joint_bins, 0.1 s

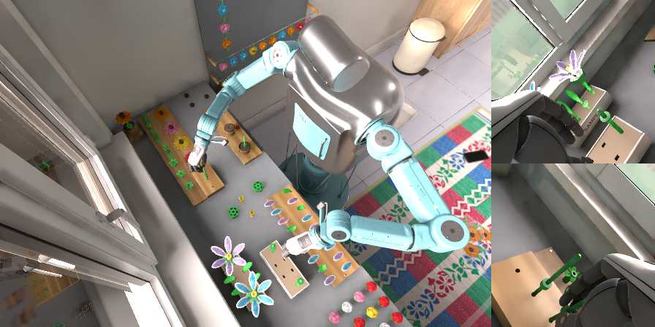R joints 38 36 -33 105 31 -72 23, 552 -213 69, 0 0 -100, 97 25 0, 8, tips 15 34 125, 24 57 126, 7 58 126. L joints 78 81 -71 128 63 -58 39, 471 311 203, 0 0 -100, -97 25 0, 28, tips 15 -25 124, 24 -68 126, 6 -68 125. Torso joints 228. Base. Camera 705 420 1248, -24 -40 -88, -82 57 -3

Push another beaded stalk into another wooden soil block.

128 128 128 128 128 128 128 0 128 130 127 128 127 127 127 127 128 128 128 128 128 128 128 128 73 128 128 128 128 128 128 128 128 128 128 128 128 128
